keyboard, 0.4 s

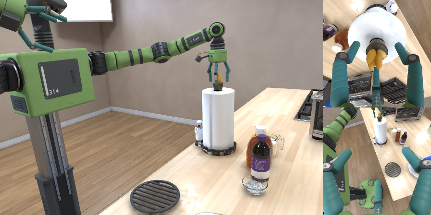R -284 -47 675, 70 42 57, 71 -37 -60, 102. L 251 197 1073, 1 100 0, -61 1 79, 77. Camera 545, -2 28 96, 100 7 0

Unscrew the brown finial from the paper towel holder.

L> d1 f13 s1
